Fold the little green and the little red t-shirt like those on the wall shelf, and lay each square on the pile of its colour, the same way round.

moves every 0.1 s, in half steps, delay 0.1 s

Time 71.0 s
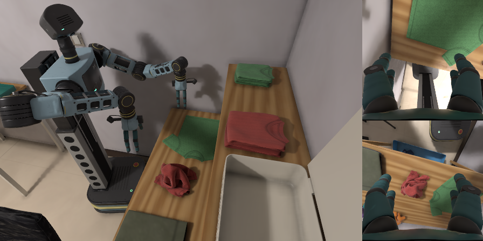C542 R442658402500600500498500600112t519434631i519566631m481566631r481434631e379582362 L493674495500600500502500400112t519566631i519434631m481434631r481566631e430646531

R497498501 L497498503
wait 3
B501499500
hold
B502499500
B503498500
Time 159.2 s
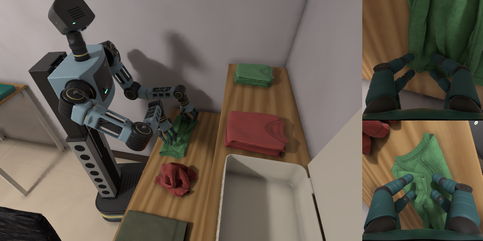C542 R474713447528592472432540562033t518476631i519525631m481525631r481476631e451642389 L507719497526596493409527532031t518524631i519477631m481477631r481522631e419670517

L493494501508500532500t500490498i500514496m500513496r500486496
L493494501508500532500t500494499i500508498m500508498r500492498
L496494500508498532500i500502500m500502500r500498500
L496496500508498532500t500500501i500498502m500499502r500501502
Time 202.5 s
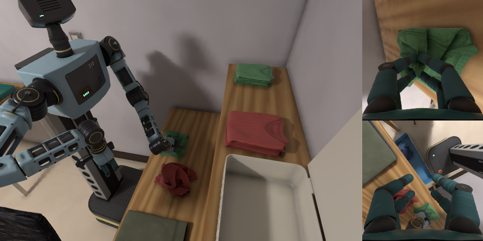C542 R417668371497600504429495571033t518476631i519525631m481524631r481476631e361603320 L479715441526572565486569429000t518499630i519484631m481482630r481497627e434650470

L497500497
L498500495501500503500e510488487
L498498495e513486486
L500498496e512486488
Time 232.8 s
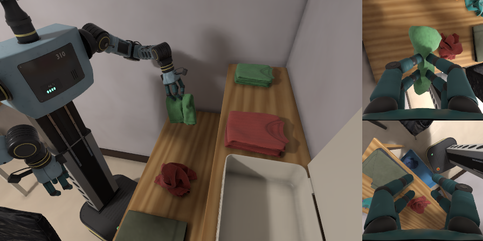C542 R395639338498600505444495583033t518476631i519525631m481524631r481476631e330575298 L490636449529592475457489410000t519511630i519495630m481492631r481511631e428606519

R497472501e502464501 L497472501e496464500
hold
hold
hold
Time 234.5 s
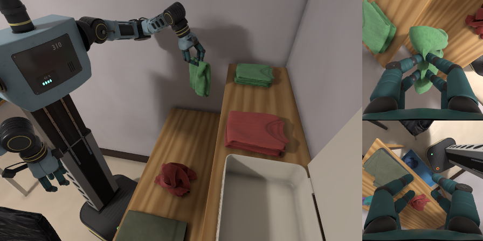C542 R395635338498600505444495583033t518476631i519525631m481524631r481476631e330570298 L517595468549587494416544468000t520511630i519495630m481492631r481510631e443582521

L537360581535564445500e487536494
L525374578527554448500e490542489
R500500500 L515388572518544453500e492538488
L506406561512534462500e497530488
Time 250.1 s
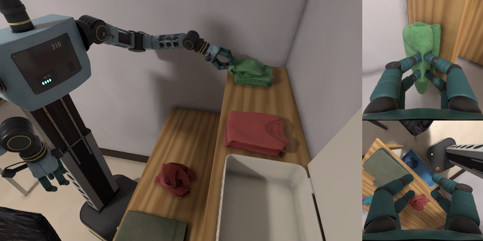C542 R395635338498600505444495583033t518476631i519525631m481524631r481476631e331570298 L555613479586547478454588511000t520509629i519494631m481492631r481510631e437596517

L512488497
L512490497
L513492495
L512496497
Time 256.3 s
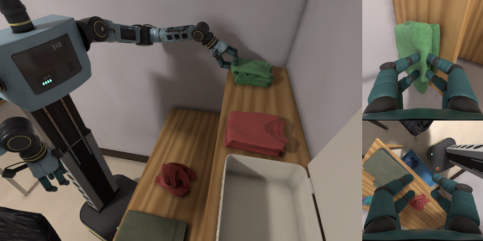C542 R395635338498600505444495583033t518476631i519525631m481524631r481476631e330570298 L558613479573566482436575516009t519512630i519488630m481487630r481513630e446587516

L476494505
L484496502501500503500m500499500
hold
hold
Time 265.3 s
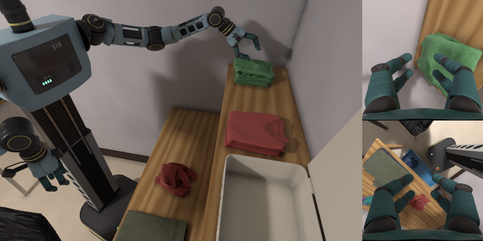C542 R395635338498600505444495583033t518476631i519525631m481524631r481476631e330570298 L572594469575563481434573484040t519528631i519472631m481472631r481528631e462586498

L435482474466474503500
L435484474466474503500
L435484474466474503500
L439488474468476504500
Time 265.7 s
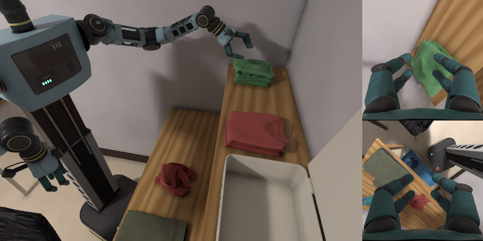C542 R395635338498600505444495583033t518476631i519525631m481524631r481476631e330570298 L562591464577561481437567461040t519528631i519472631m481472631r481528631e456589505

L444490473469478502500
L448492473469478502500
L449492471469478502500
L450494470468478504500
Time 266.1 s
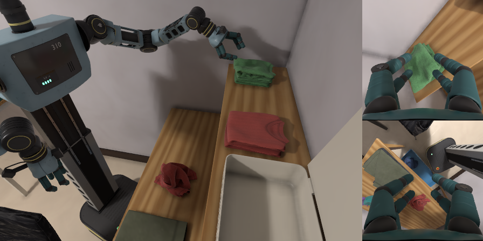C542 R395635338498600505444495583033t518476631i519525631m481524631r481476631e331570298 L553589460579558480443558441040t519528631i519472631m481472631r481528631e452593507

L448494464465476505500
L447494462463476506500
L446494459461474505500
L446494459461474505500
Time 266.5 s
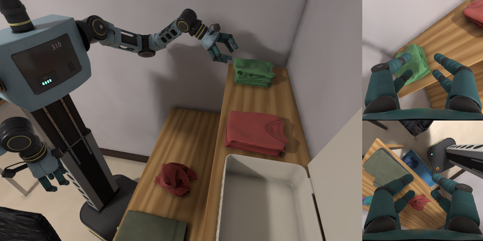C542 R395635338498600505444495583033t518476631i519525631m481524631r481476631e331570298 L545588453581555479452542423040t519528631i519472631m481472631r481528631e450599504

L448496460461474505500e487536475
L449496461461476505500
L451496461462478503500
L455496463465478505500
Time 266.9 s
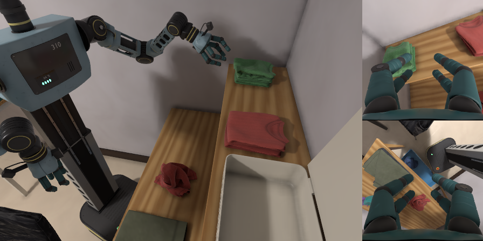C542 R395635338498600505444495583033t518476631i519525631m481524631r481476631e331570298 L537588446582552479463522410040t519528631i519472631m481472631r481528631e447606500

L461496465468480504500
L465496470472484503500
L471496476477486503500
L477498482483490504500
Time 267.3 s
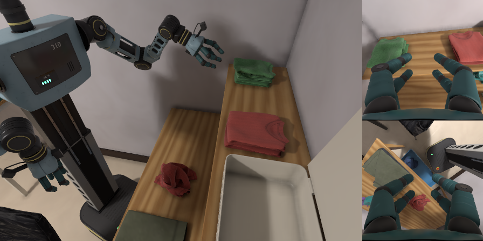C542 R395635338498600505444495583033t518476631i519525631m481524631r481476631e331570298 L531587441584550479472505404040t519528631i519472631m481472631r481528631e446610494

L483498488488494502500
L490500493493496501500
hold
hold
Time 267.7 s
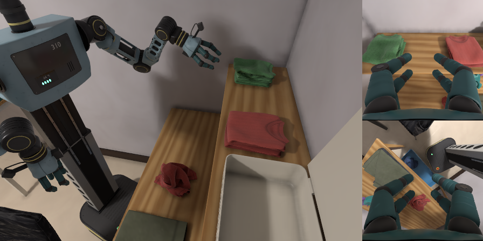C542 R395635338498600505444495583033t518476631i519525631m481524631r481476631e331570298 L529587439584550479476500403040t519528631i519472631m481472631r481528631e445612492

L499498502
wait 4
L498500504
hold
hold
hold
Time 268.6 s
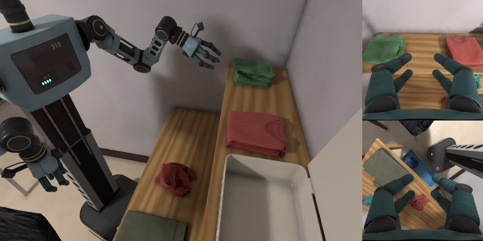C542 R395635338498600505444495583033t518476631i519525631m481524631r481476631e331570298 L529587439584550479476500403040t519528631i519472631m481472631r481528631e445612492

hold
R497506501e500508500 L497504501e503502503
R497514501e500518500 L497514501e503512503
R497528501e500532500 L497528501e503526503
R497540501e502542501 L497540501e502542501
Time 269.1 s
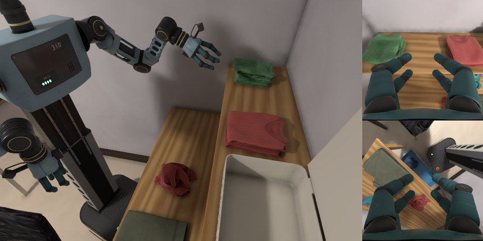C542 R395637338498600505444495583033t518476631i519525631m481524631r481476631e330572298 L529589439584550479476500403040t519528631i519472631m481472631r481528631e445614493

R499554502e503552499 L497552501e498552499
R499564502e503556499 L497564501e493558501
R499562502e503556499 L499562502e496558500
R497560501e502558501 L499560502e497558501
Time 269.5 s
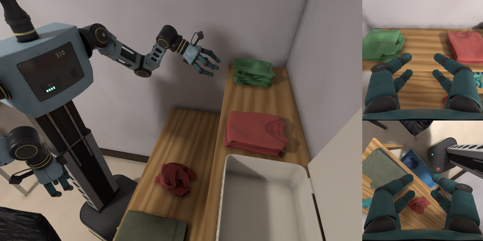C542 R395646338498600505444495583033t518476631i519525631m481524631r481476631e331581298 L529598439584550479476500403040t519528631i519472631m481472631r481528631e445623493

R497556501e500556500 L497556501e501556498
R497554501e500556500 L497554501e500556500
R497552501e500554500 L497550501e503554499
R497552501e500556500 L497550501e503554499
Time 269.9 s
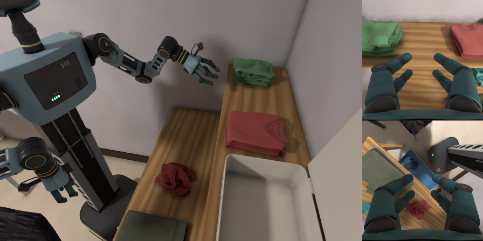C542 R395656338498600505444495583033t518476631i519525631m481524631r481476631e331590298 L529608439584550479476500403040t519528631i519472631m481472631r481528631e444632493

R497552501e500556500 L497552501e501554498
R499554502e502554501 L497554501e498554499
R499552502e503552499 L499552502e500552500
R499550502e503552499 L499550502e500552500
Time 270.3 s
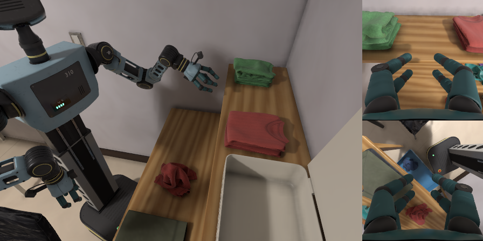C542 R395665338498600505444495583033t518476631i519525631m481524631r481476631e331600298 L529617439584550479476500403040t519528631i519472631m481472631r481528631e444641493

R497550501e500552500 L499550502e502552501
R497552501e500554500 L497552501e500552500
R497550501e500552500 L497550501e502552501
R498550499e500552500 L497550501e503552499
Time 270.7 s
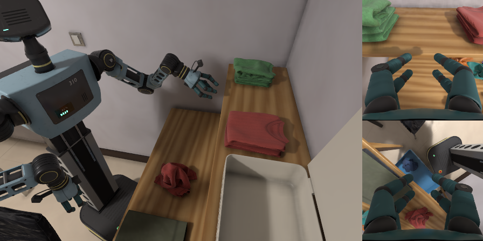C542 R395673338498600505444495583033t518476631i519525631m481524631r481476631e331608298 L529626439584550479476500403040t519528631i519472631m481472631r481528631e444650493

R500552500e503554499 L497550501e501554498
R499550502e502552501 L497550501e501552498
R499542502e500550500 L497542501e505548498
R497530501e500540500 L499530502e509538500
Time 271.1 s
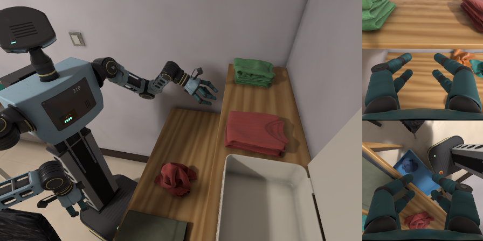C542 R395682338498600505444495583033t518476631i519525631m481524631r481476631e331617298 L529634439584550479476500403040t519528631i519472631m481472631r481528631e445659493

R497518501 L498516504e507524499
hold
hold
L497500501
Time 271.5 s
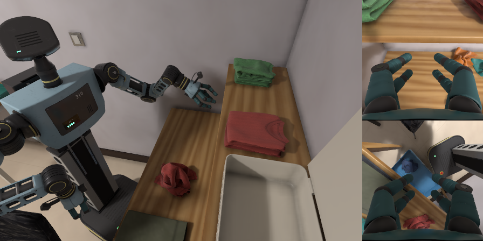C542 R395685338498600505444495583033t518476631i519525631m481524631r481476631e330620298 L529637439584550479476500403040t519528631i519472631m481472631r481528631e446662493

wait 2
R502498501500498500500t500496500i500504500m500504500r500496500 L496504498502502501500t500499500i500502500m500502500r500498500
R507498503499494497500 L494506498504502502500t500492498i500513497m500513497r500488497
R516496503498488495500i500503500m500503500 L492512494507504503500t500495500i500504500m500505500r500495500
R524496504496480494500 L491518492510506507500t500492498i500512497m500512497r500488497
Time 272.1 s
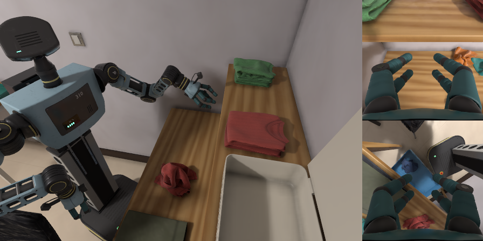C542 R396685338498600504442495581039t518472631i519527631m481527631r481473631e332620297 L529638439583551479475501403030t519524630i519478630m481478630r481523630e446661493

R534496506494474493500 L488526488513508510500t500484495i500523491m500523491r500476491
R543494508495470491500 L485532485517510512500t500501501i500497501m500497501r500503501
R549494508494466489500 L482536481519510512500
R555492509494462489500 L480540480520512513500
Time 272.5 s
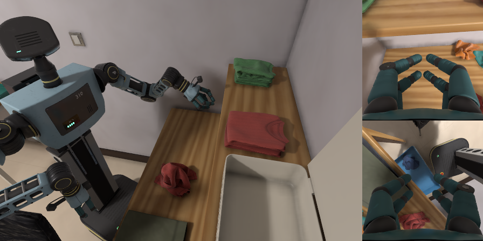C542 R402684339502600502431500572040t518472631i519528631m481528631r481472631e338623297 L527643437580557479470507405013t519517629i519488628m481488628r481512628e446661493

R559492510492458488500 L479542478522514514500r500507502
R561492509492456488500 L479544478523514517500
R563494510492456488500 L480546476523516517500
R563494510492458488500 L480546476523516517500
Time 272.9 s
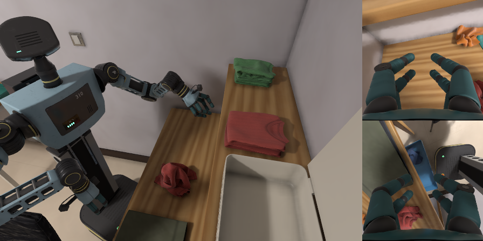C542 R412683340508600499415507553040t518472631i519528631m481528631r481472631e347626296 L524650433573566482462517409029t519523631i519477631m481477631r481523631e448660492

R563496510490458489500 L481546474521518516500
R561496511490460489500 L483544475521518516500
R561498511491462492500 L484542476518516514500
R561500511491462492500 L485538478516516513500e513492490
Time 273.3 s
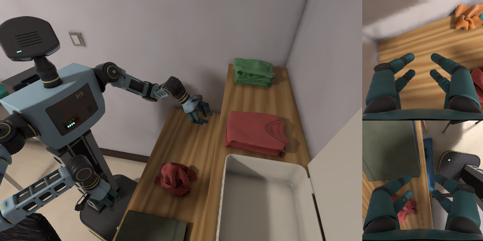C542 R422682341513599497407514533040t518472631i519528631m481528631r481472631e354627297 L521657429566574484453523415029t519523631i519477631m481477631r481523631e449659491

R562500512489462491500 L489536480514518513500
R566500513489460491500 L491534481512518512500
R568502514488458493500 L491534481512518512500
R571504513486458492500 L490534478512520512500
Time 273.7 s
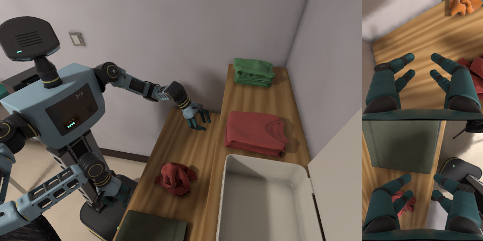C542 R435682343519598494402520507040t518472631i519528631m481528631r481472631e365629300 L519665425558580485442527423029t519523631i519477631m481477631r481523631e451658489

R572504514486458492500 L490534478512522512500
R572504514487458490500e553496519 L491536476514522513500
R570504515487458490500 L491536476515522511500
R568506514487458490500 L491536476515524511500
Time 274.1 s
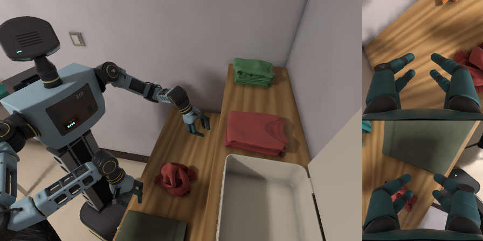C542 R447683346525597492404523482040t518472631i519528631m481528631r481472631e375629303 L518671421550585485431529433029t519523631i519477631m481477631r481523631e453658486

R563506514488460493500 L491536476513526510500
R559506515488462493500 L491536476513526510500
R556506516488462493500 L491538476513524510500
R555508515488462493500 L491536476515524511500
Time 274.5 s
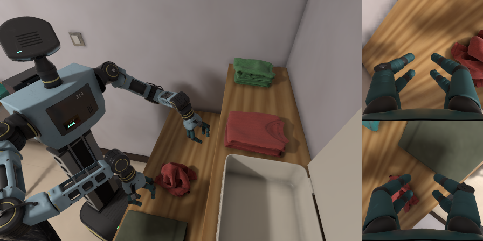C542 R459685348530595492412524458040t518472631i519528631m481528631r481472631e382629307 L516678417542590486421529446029t519523631i519477631m481477631r481523631e454658483

R555512515488460493500 L491534476513524510500
R554514517488460493500 L491534476514526508500
R556514518487458494500 L492532479514524508500
R556516518487456494500 L492532479514524508500
